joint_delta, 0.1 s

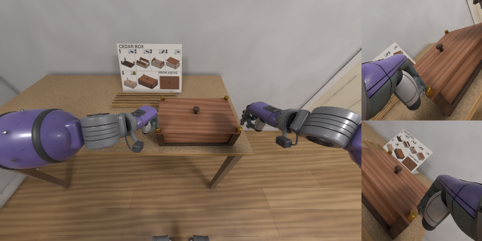R joints 53 84 -44 133 38 -37 48, 460 -243 164, 27 10 -96, 90 33 29, 0, tips 22 44 80, 17 49 125, 6 43 74, -10 40 66. L joints 94 60 -90 136 20 -57 69, 458 99 148, 27 -12 -96, -87 40 -29, 0, tips 21 -44 80, 17 -48 125, 6 -44 75, -10 -40 67. Torso joints 441. Base. Head 0 49. Camera 161 0 521, 66 0 -75, 0 -100 0

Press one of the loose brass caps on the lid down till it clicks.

R500499500499501500499500t499500500i500498500m500500501r500500500 L493499499496492503502500t501500500i500500500m500500500r500500500 E501500
